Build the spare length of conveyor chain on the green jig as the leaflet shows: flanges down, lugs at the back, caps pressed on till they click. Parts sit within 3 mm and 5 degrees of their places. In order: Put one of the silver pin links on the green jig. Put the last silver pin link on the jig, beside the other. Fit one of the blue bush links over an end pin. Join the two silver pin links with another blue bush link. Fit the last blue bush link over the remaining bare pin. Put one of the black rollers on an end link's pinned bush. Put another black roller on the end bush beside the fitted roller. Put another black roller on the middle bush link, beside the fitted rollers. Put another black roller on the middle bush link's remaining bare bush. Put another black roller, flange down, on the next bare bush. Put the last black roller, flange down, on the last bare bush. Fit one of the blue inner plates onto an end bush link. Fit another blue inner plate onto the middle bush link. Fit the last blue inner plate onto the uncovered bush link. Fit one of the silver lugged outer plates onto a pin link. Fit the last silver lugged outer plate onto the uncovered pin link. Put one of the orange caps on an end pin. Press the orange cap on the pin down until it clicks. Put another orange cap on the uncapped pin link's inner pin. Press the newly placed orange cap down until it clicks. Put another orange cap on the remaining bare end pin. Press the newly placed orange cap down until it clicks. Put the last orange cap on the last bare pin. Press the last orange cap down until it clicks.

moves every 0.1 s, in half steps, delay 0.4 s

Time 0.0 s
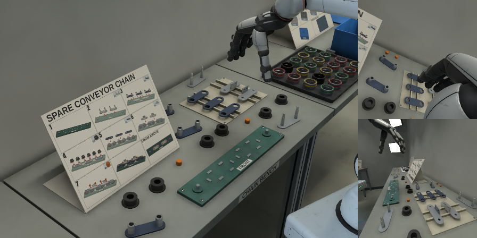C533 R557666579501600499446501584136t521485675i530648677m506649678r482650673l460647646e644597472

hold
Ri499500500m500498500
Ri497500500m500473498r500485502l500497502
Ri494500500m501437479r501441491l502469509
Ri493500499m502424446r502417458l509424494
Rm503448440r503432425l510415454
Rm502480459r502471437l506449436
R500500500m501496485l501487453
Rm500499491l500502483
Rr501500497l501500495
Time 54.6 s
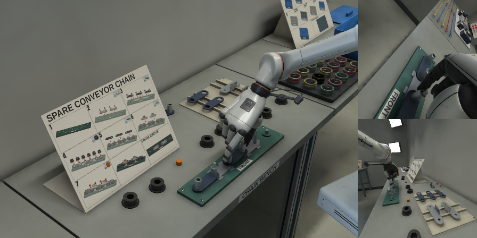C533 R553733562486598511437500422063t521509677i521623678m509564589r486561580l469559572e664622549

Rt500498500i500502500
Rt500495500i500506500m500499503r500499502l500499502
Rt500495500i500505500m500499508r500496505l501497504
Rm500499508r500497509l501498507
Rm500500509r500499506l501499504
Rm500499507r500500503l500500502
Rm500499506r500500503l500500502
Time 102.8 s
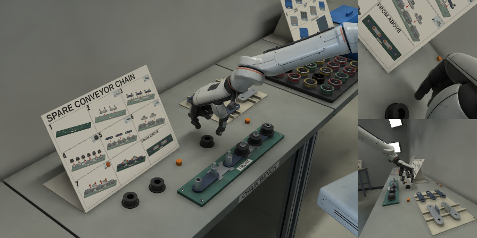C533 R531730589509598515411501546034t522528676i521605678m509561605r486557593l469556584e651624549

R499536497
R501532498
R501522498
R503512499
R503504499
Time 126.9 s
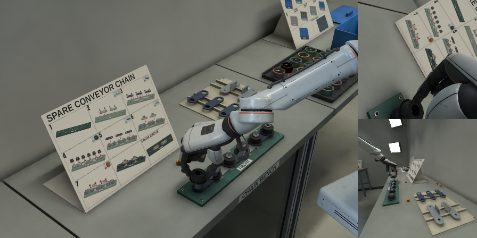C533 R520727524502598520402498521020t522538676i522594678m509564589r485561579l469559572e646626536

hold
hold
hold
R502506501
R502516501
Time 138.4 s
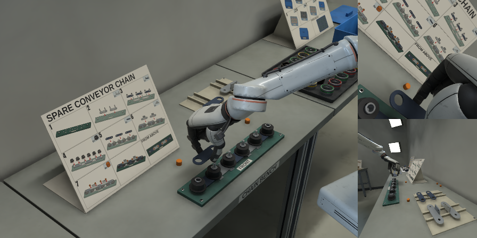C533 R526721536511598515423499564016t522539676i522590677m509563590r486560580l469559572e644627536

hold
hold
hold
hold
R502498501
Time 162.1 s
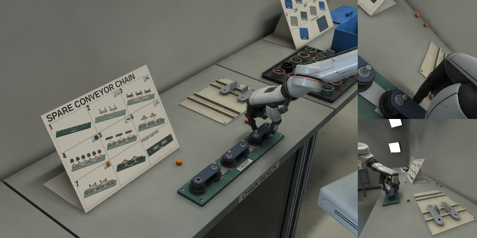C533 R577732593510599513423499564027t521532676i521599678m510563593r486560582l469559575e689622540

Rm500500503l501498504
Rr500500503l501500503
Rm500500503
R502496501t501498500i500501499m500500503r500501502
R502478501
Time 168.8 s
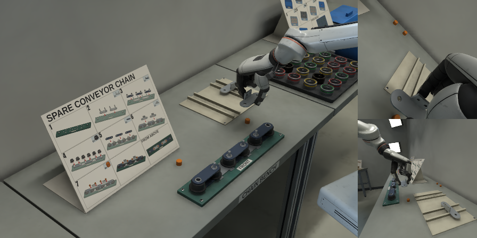C533 R568714609511598515423499564016t522542676i521593677m510564589r486561579l469559572e682621541

R492528415
R494542431
R496548456
R497544479
R501524496
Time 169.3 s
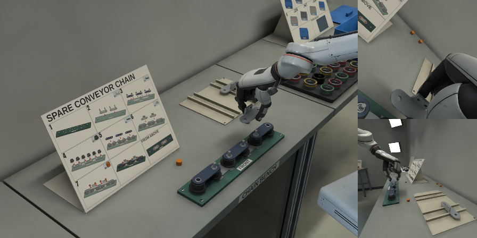C533 R565715583510598515423499564016t522542676i521593677m510564589r486561579l469559572e687622543

R503506499
hold
hold
hold
hold
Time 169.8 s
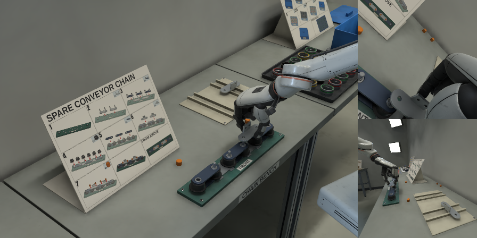C533 R565724577511598514423500564016t522542676i521593677m510564589r486561579l469559572e683621544

Rt501521494
R501498503
hold
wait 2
R503504499
R503508499502500501500
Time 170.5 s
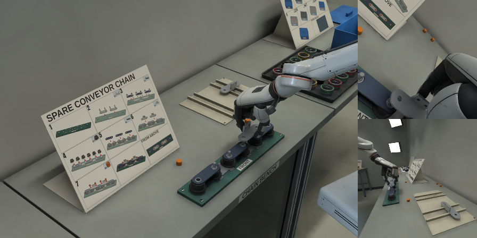C533 R565724577511599513423500564016t521542676i521593677m510564589r486561579l469559572e683621544

R503508502
R503504502502500501500
R502502501
R500502500
hold
R501500498
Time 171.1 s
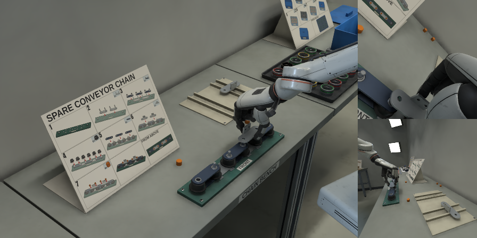C533 R565726577511598514423499564016t521542676i521593677m510564589r486561579l469559572e683621544

R503502499
hold
R502502501
R502502501
hold
hold
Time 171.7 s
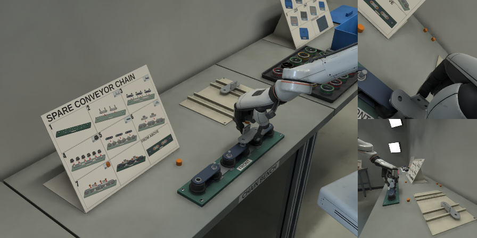C533 R565727577511598515423499564016t521542676i521593677m510564589r486561579l469559572e682621544

R502498501
hold
hold
R502504501500502500500
R502510501501502498500
R500512500
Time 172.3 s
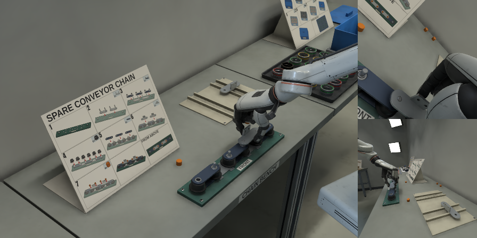C533 R565727577510598515423499564016t521542676i521593677m510564589r486561579l469559572e682621544

R500510500t501516496i503483496
R502506501t500506499i501494499
Rt501500500i500501500
Rt501499500i500501500
Rt500499500i500502500
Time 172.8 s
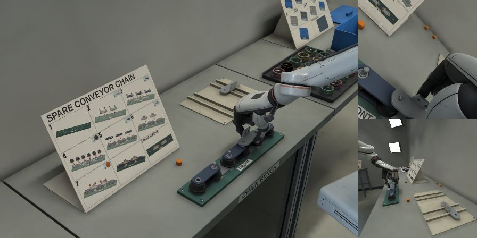C533 R565730577511598515423499564016t521542676i521593677m510564589r486561579l469559572e680621544

Rt500498500i500502500
Rt500494500i500505500m500499503r500499502l500499502
Rt500494500m500499508r500500505
Ri500502500m499499508r500497508l501497507
Rm499500509r500498504l501499504
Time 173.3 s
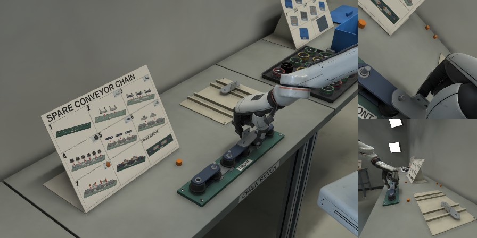C533 R565730577511598515423499564020t521539676i521596678m510564589r486561579l469559572e679621544

Rm500500503r500496506l501498507
Ri500500501m500500503r500498507l501499506
Rm500500503l501498504
Rl501500502
Ri500500499m500500503
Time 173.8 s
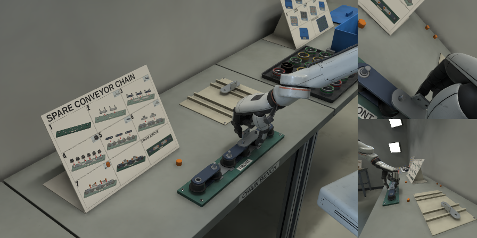C533 R565730577511598515423499564027t521533676i521600678m509563600r486558587l469557579e679621544

R502494501m500500503
R502478501
R502456504t501498500i500502500m500499502
R503438514501500498500
R500432529502500497500t500498500
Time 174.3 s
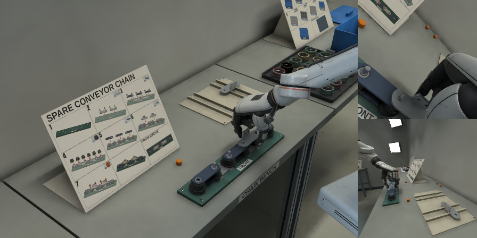C533 R565729577511598515423499564027t521533676i522600678m509563604r486557594l470555584e680621544

R497448558505500496500
R495472586506500494500
R495490598507500493500
R495496598509502494500
R495500598509502494500
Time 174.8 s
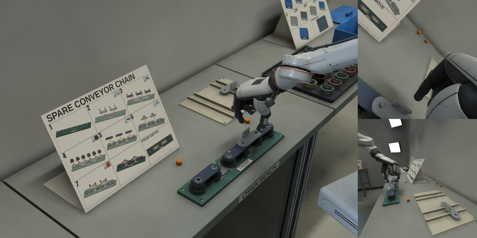C533 R564716584513598517423499564030t521531676i522602678m509562606r486557594l470555584e683621544

R492504601509500494500
R494506599509500497500
R495508598509500497500
R496508599511500495500
R495510598511500495500
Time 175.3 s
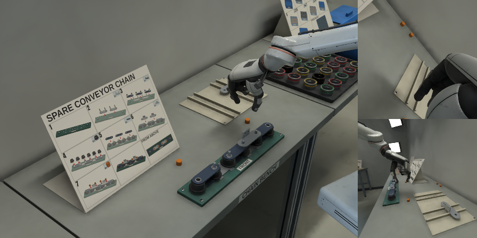C533 R562715611520596522424501564030t521531676i522602678m509562606r486557594l470555584e672621546

R495512598511500495500
R494512599511500495500
R494514599511500495500
R495514598509500497500
R496516596509500497500
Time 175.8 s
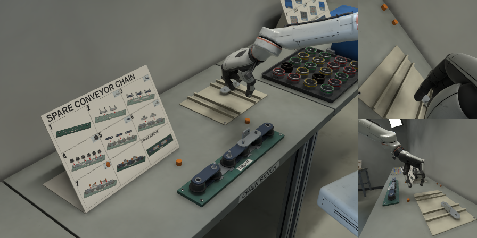C533 R561717638525593527424501565030t521531676i522602678m509562606r486557594l470555584e659623554

R494516595511498495500
R494518588511498495500
R496518582509500497500
R498518564508500498500
R498516542
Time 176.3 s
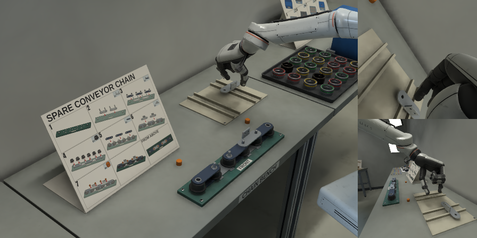C533 R559722666530589533424502565030t521531676i522602678m509562606r486557594l470555584e647628566

R500508522
R502502508504500501500
hold
hold
R501498498
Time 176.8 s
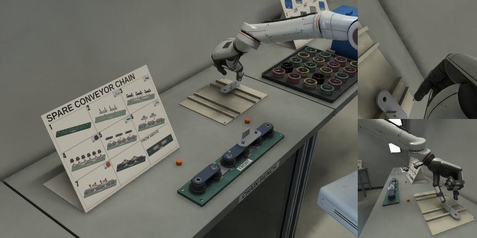C533 R558726681532587537424501565030t521531676i522602678m509562606r486557594l470555584e640633575

hold
R502498497
hold
hold
hold
R503508499
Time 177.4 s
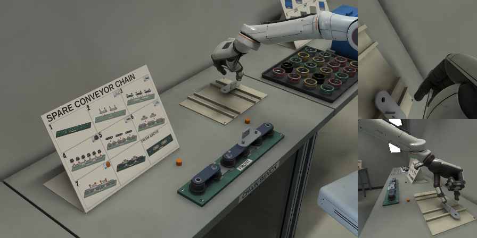C533 R558726681532587538424500565030t521531676i522602678m509562606r486557594l470555584e640633574

R503522499
R502534501
R502538501
R503534499
R503530499
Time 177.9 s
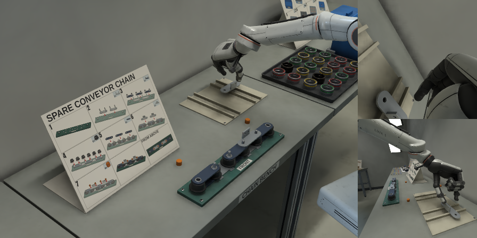C533 R558729681532587538424500565030t521531676i522602678m509562606r486557594l470555584e640634575

R503522499
R503516499
R503508499
hold
hold
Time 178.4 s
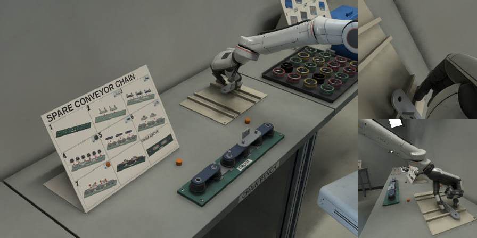C533 R558738681533587538424500565030t521531676i522602678m509562606r486557594l470555584e637636577

Rt500503500i499498500
Rt500508500i499493500
Rt500512500i500489500
Rt500511500i501488500
Rt501503499i501496499m500500499r500500499
Rt501511496i502489496m500500496r500501497l500501497
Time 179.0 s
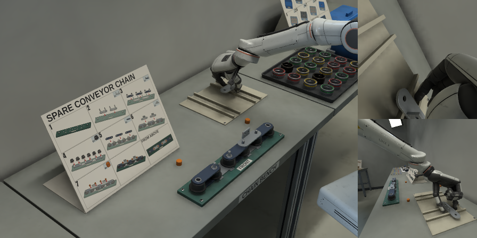C533 R558739681532587538424500565025t521534676i521600678m509561606r486557594l470555584e637636577

Rt502520493i503480493m500499495r500500496l501500496
Rt502522494i503480494m500500495r500500496l501501496
Rt502522494i503479494m500500495r500500496l501501496
Rm500500495r500500496
Rm500500496r500501496l500501497
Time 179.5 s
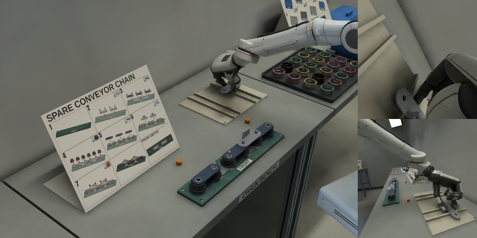C533 R558740681532587538424500565015t522541676i522592677m509561601r486557590l470556581e637636577

Rm500500496r500501496l500501497
Rm500500496r499501496l500501497
R503494499m500500496r499501496l500501497
R503474499
R504454498m500502498r500502498l500501498
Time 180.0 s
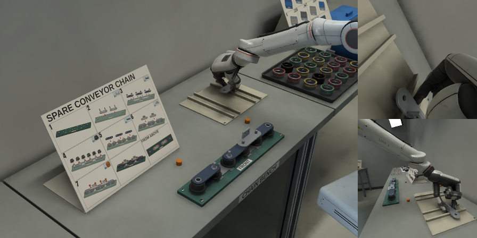C533 R558739681532587538424500565015t522541676i523592677m509561595r486558584l470558576e637636577

R513446485498512503500
R525454471495526504500
R531462461494534506500m500501499r499502499
R535468456494536506500
R537470452494536506500
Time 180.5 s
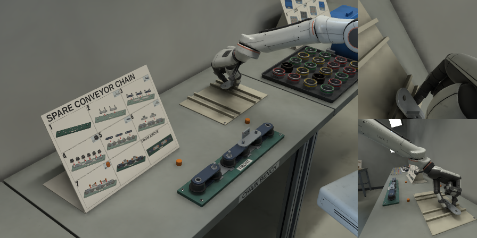C533 R559732680533587536426499568015t522541676i523592677m509563590r486560580l469559572e639634575

R538474451494536506500
R537478448495538504500
R538478446495538504500
R540482445495536504500
R539484442497538505500
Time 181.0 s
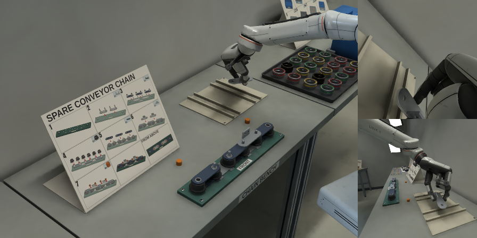C533 R568724667536591521452499588016t522541676i523592677m509564589r485561579l469560572e644629568

R537488441497538505500
R537490438498538503500
R538492436498538503500
R536496435496538502500
R535498434496538502500
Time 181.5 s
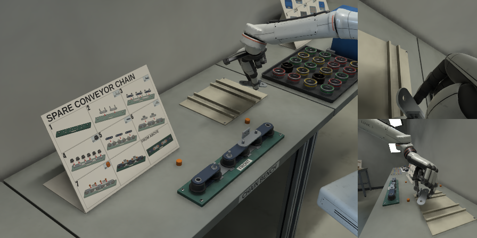C533 R578720651534594506485499599016t522541676i523592677m509564589r485561579l469560572e649626561

R531500432499538502500
R530502431499538502500
R529506428497538501500
R529508428497538501500
R526512426497538501500
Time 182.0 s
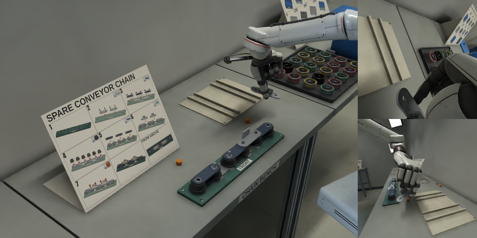C533 R587719633529595495521499598016t522541676i523592677m509564589r485561579l469560572e654624556

R521512425498538499500
R520514424497538498500
R518516423497538498500
R516516422497538498500
R512516421494538498500
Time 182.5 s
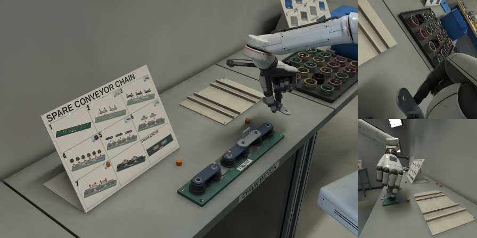C533 R593721612523596486554499584016t522541676i523592677m509564589r485561579l469560572e655623553

R509516422494538498500
R506516420495538497500
R503516417495536497500
R498516417494538498500
R494514419494538498500
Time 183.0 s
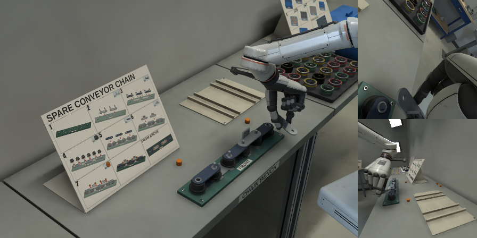C533 R596726590517596478580500560016t522541676i523592677m509564589r485561579l469560572e654624551

R488512417491538499500
R483508418491536499500
R475504418491538499500
R469500421490538501500
R458494426490538501500
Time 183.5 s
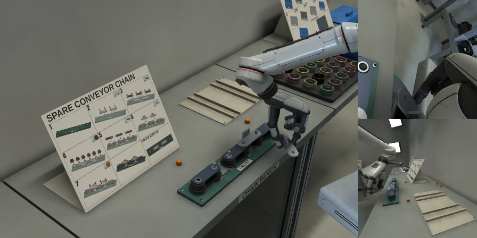C533 R593730567509595470596500528016t522541676i523592677m509564589r485561579l469560572e650625550

R448488434489536502500
R439482444489536502500
R428476456489538502500
R420470475489538505500
R415470494489538505500
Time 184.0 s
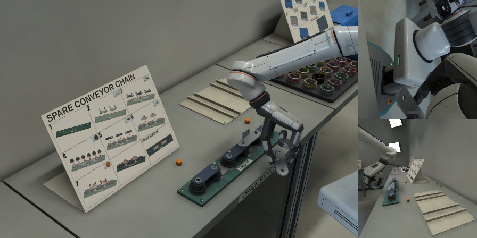C533 R582730545498593464600499494016t522541676i523592677m509564589r485561579l469560572e644626550

R414470510488538507500
R413474521490536508500
R420484533492534509500
R428494539493532507500
R448508535493528507500t503522494
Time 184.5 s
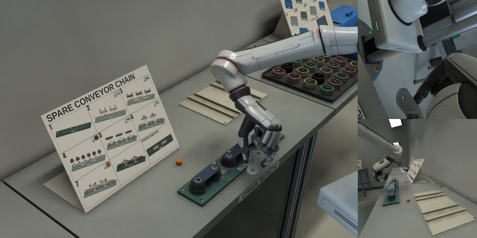C533 R559723539483590460591499460016t522541676i523592677m509564589r485561579l469560572e634631553

R470520523496520507500
R487514513498512506500
hold
R503498502
hold
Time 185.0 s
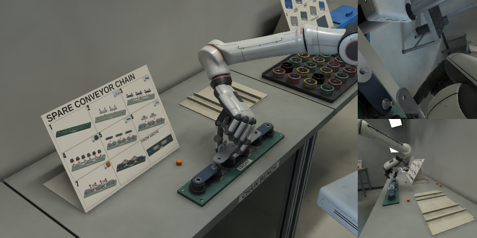C533 R541723548470587461578498438016t523541676i523592677m509564589r485561579l469560572e627636560

R503498499
hold
R501500498500498500500
R498504496498496499500
R498506496499496497500
R501506498
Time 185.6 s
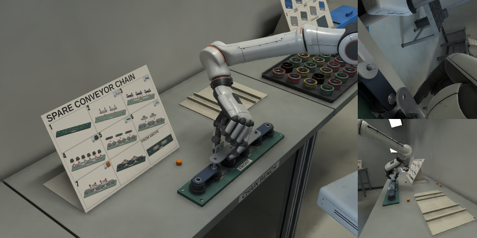C533 R540724548468586461577500436016t523541676i523593678m509564589r485561579l469560572e628636560

R503504499
R502502501
hold
R501498498
R504500498
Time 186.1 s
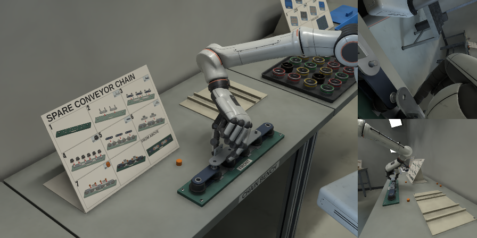C533 R540726547470587460578498438016t523541676i523593678m509564589r485561579l469560572e625637560

hold
R504502498
R503504499
hold
hold
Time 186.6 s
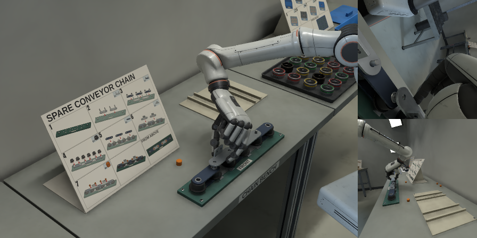C533 R540726548470587460578499438016t523541676i523592677m509564589r485561579l469560572e625638560

hold
R503504499498500503500t500521494i502478493
R503510499
R503512499
R501510498499498502500t501516496i503484496
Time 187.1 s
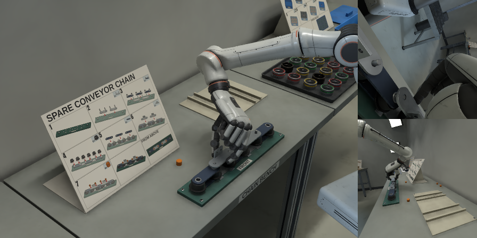C533 R540727548470587460578499438016t523541676i523592678m509564589r485561579l469560572e625638560

Rt500505499i501494499
Rt500499500i500501500
Rt500499500i500501500
Rt500498500i500502500
Rt500498500i500502500
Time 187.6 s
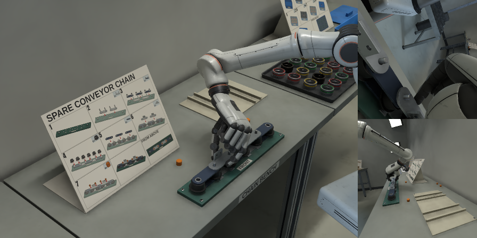C533 R540730548469586459579499438016t523541676i522593678m509564589r485561579l469560572e624638561

Rt500496500i500504500
Ri500502500
Rt499497500i500502500m500498507r501497504l501498505
Rt499498500i500501500m500499508r501497509l500498504
Rt499498500i500502500m499500508r501497509l500497508
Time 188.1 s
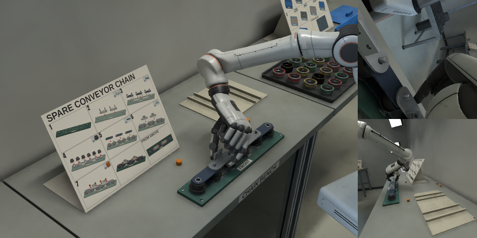C533 R540730547469586459579499438022t523537676i521597678m509564589r485561579l469560572e624638561

Rm499500504r500499503l500499505
Rm500500503r499500503l500501504
Rm500500503r499500503l501500502
Rm500500503l501500502
Rm500500503r500500503
